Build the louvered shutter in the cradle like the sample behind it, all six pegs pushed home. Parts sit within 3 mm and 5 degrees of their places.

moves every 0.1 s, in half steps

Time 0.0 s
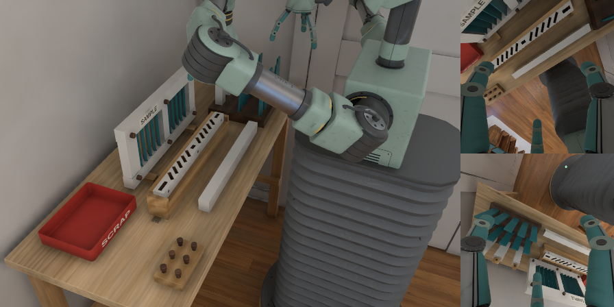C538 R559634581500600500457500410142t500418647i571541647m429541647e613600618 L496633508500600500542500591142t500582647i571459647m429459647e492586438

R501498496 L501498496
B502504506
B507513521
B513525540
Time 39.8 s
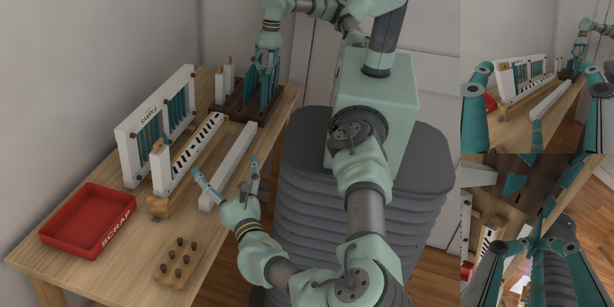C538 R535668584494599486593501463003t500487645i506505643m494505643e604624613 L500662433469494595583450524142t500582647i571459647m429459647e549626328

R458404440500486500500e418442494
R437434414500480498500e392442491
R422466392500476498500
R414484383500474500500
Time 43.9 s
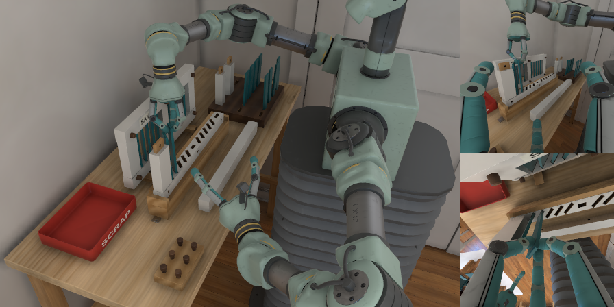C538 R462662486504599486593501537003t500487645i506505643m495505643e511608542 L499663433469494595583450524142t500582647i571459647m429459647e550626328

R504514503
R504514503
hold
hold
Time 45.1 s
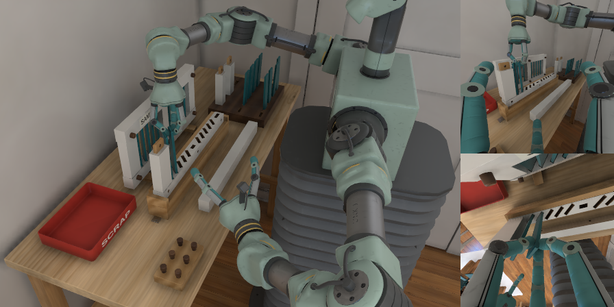C538 R462665486504599486593501537003t500487645i506505643m495505643e511610543 L499663433469494595583450524142t500582647i571459647m429459647e550626328

hold
hold
Rt500507497i494496496m506496496
Rt500499500i499500500m501500500
Rt500498500i501501500m499501500
Rt500498500i502501500m498501500
Rt500498500i503501500m497501500
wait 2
Rt500498500i504502501m495502501
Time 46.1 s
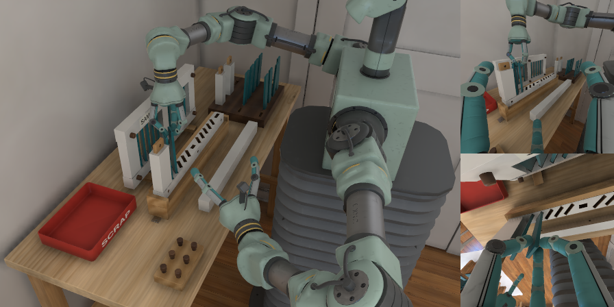C538 R462665486504599486593501537011t500483646i510507644m491507643e511610543 L499663433469494595583450524142t500582647i571459647m429459647e550626328

Ri506502502m494502502
Rt500498501i506502502m494502503
R502496500t500498501i504502502m496501502
R498490500i503501501m497501501
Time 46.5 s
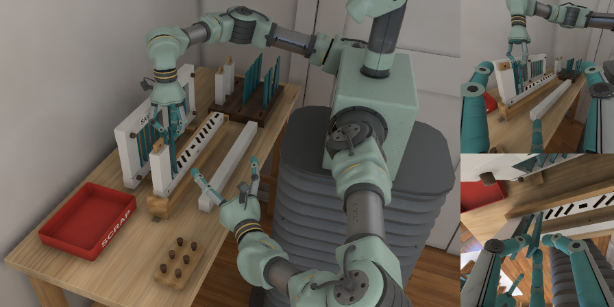C538 R462665486504599486593501537020t500481646i516509646m485509646e511610543 L499663433469494595583450524142t500582647i571459647m429459647e550626328

R498474500m498501501
R500450500
R513442522500504500500
R532452559500512500500
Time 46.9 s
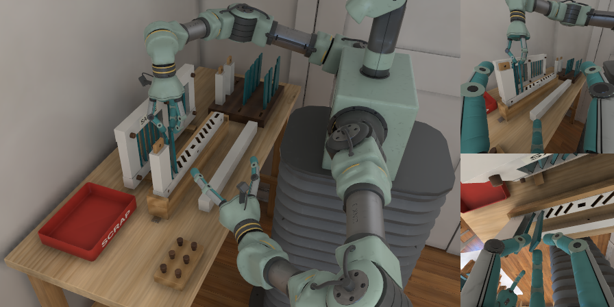C538 R462661486504599486593501537023t500480647i517510646m483510647e511607542 L499663433469494595583450524142t500582647i571459647m429459647e550626328

R553474598500518500500i500501500
R565492628500524500500
R573504642500524500500
R575508644500526500500
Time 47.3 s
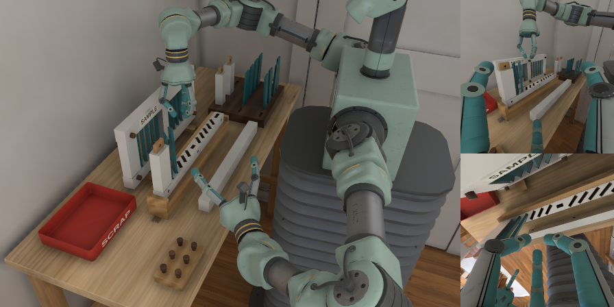C538 R469657502502599485596502527024t500480647i517510646m483510647e518605560 L499663433469494595583450524142t500582647i571459647m429459647e550626328

R577510642500526498500
R575508642500526498500
R577508642500526498500t500499500i501500500m499500500
R577508644500526498500
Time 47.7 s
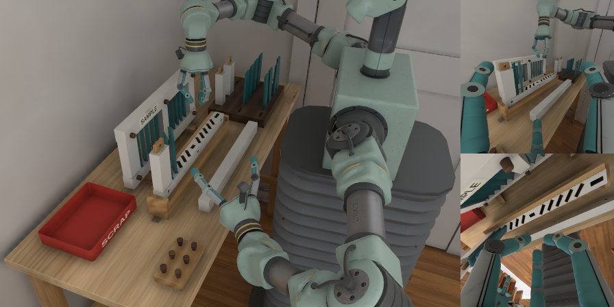C538 R480659523501599485599501514024t500480647i517510646m483510647e531607580 L499663433469494595583450524142t500582647i571459647m429459647e550626328

R577510644500526500500
R577510644500526500500
R575510644500526500500
R575510644500526498500
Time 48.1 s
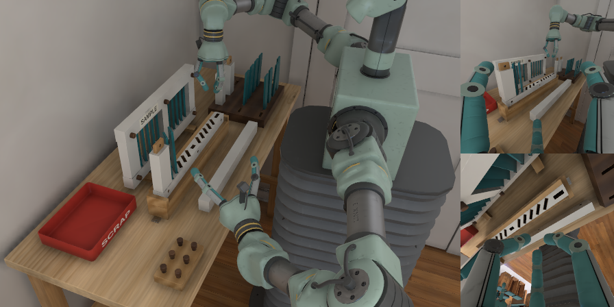C538 R491660544499599485600502501025t500479647i518510646m482510647e548610596 L499662433469494595583450524142t500582647i571459647m429459647e550626328

R575510642500526498500
R575510642500526498500
R577510642500526498500t500499500i501500500m499501500
R575510644500526500500
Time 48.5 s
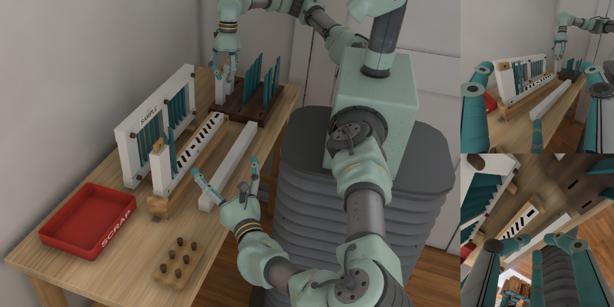C538 R501662566497599485599501487026t500479647i518510646m482510647e566613606 L500663433469494595583450524142t500582647i571459647m429459647e550626328

R577510644500526498500
R575510642500526498500
R575510642500526498500
R573512640502526500500
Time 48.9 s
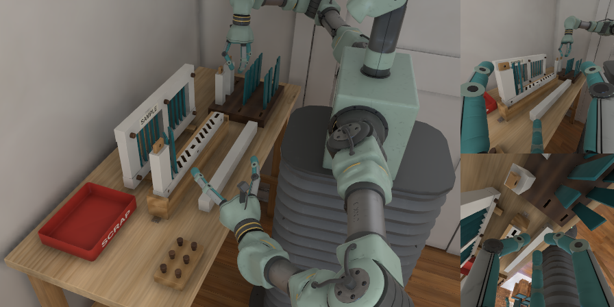C538 R512664587496599485596500474027t500478647i519510646m481511647e583616611 L500662433469494595583450524142t500582647i571459647m429459647e550626328

R565522622502522500500
R550538590502518500500
R533542555
R516532527
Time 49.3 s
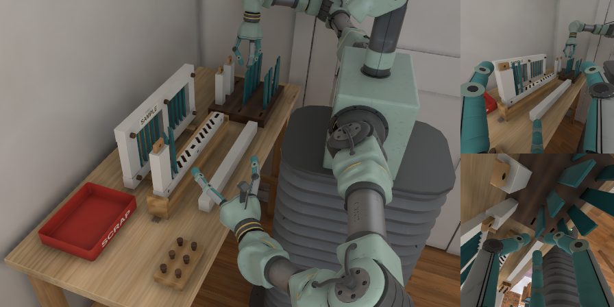C538 R521669603494599486593500464027t500478647i519510646m481511647e594620613 L500662433469494595583450524142t500582647i571459647m429459647e550626328

hold
hold
hold
hold
hold
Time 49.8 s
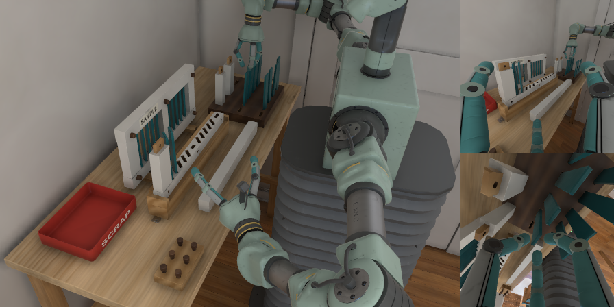C538 R521671605494599486593500463027t500478647i519510646m481511647e595621613 L500662433469494595583450524142t500582647i571459647m429459647e550626328

hold
R500498498
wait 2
R503514496
R505532495498500500500
R507548493
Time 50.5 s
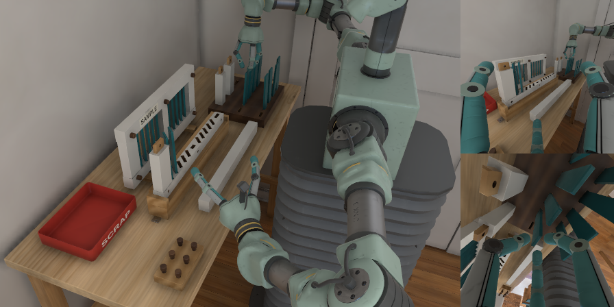C538 R521673604494599486593500463027t500478647i519510646m481511647e595622613 L500662433469494595583450524142t500582647i571459647m429459647e550626328

R507550495t500504500i496498500m504498500
R502538498t500505500m505497500
R496522501500500500500t500505500i496498500
R494508501t500502499i497499499m503498499
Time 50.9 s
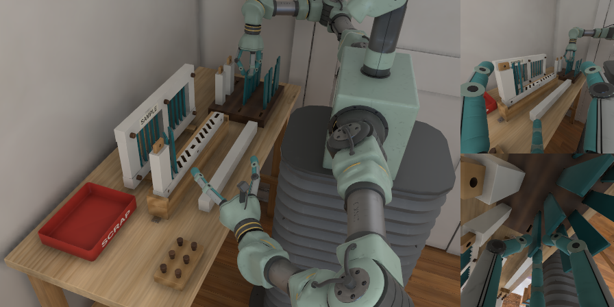C538 R522679604495599485593500463020t500482647i516509647m484509647e595624613 L500662433469494595583450524142t500582647i571459647m429459647e550626328

R494500501t500507497i491495496m509495495
Rt500503499i497498499m504498498
Rt500506497i492496496m508495496
Rt500511495i489493493m512492493
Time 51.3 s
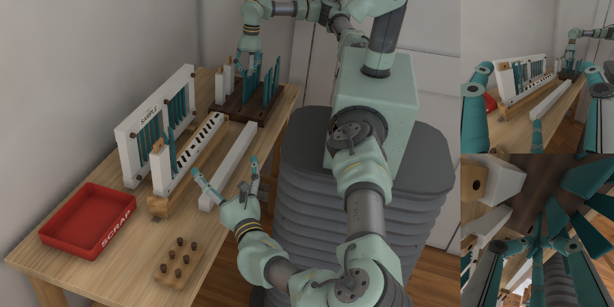C538 R520680604495599485593500463009t500486645i510507645m491506644e594624613 L499662433469494595583450524142t500582647i571459647m429459647e550626328

Rt500514492i485491490m514490490
Rt500514493i490491493m511491492
R502494498t500514493m510491493
R502476498
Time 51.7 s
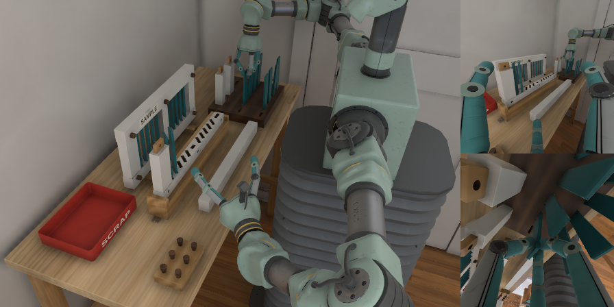C538 R520680604495599486593500463003t500488645i506505643m494505643e594624613 L500662433469494595583450524142t500582647i571459647m429459647e550626328

R502454498m509490493
R502426500
R501404496i492490494
R494388483500496500500
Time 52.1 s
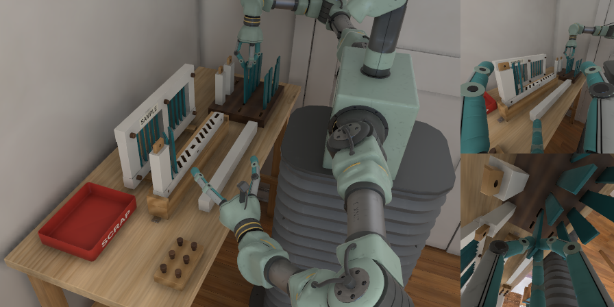C538 R520670604494599486593500463003t500487645i506505643m494505643e594621613 L500662433469494595583450524142t500582647i571459647m429459647e550626328

R483384463500492500500
R467406431500486500500t500513493i489492492m512491491
R452436400500480500500
R441466376500476500500e414464482
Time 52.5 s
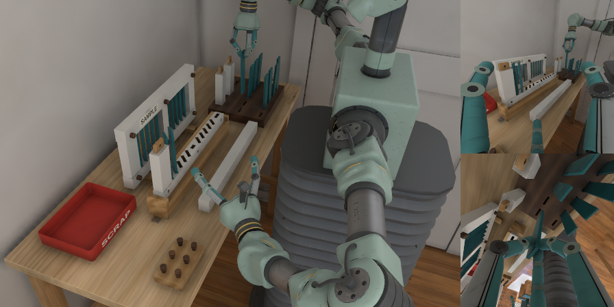C538 R515656595495599485595500470003t500487645i506505643m494505643e588615612 L500662433469494595583450524142t500582647i571459647m429459647e550626328

R434484365500472500500
R433492361500472500500
R433496359500472500500
R433498359500472500500
